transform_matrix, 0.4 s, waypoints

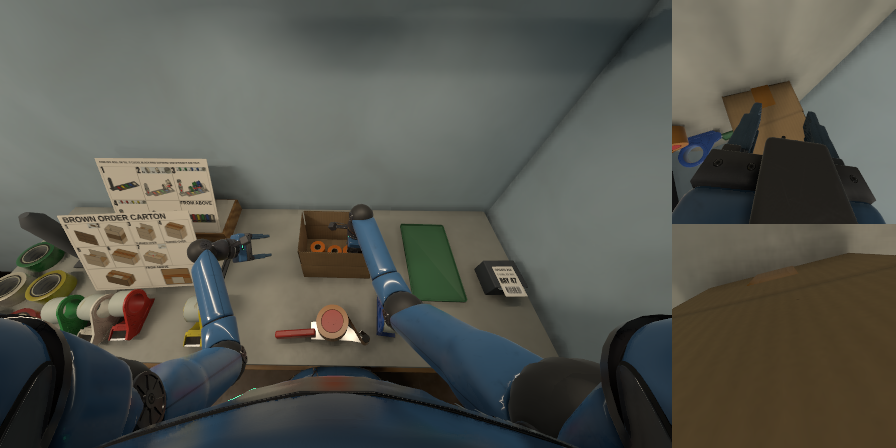R 581 -58 59, 1 11 -99, -100 2 0, 69. L 560 265 125, 48 -61 -62, 85 14 51, 60. Base. Head 0 52. Camera 106 0 844, 61 0 -79, 0 -100 0
right matrix: -0.022 -1.000 0.007 0.581 -0.994 0.023 0.106 -0.058 -0.106 -0.005 -0.994 0.059; gripper: 0.069
left matrix: 0.226 0.846 0.484 0.560 0.777 0.143 -0.613 0.265 -0.588 0.514 -0.625 0.125; gripper: 0.060
base: 0.000 0.000 0.000
head: 0.000 0.909

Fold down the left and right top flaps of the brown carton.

right matrix: 0.391 -0.916 0.089 0.581 -0.919 -0.393 -0.013 -0.030 0.047 -0.077 -0.996 0.160
left matrix: 0.226 0.845 0.484 0.560 0.777 0.143 -0.613 0.265 -0.587 0.515 -0.625 0.125
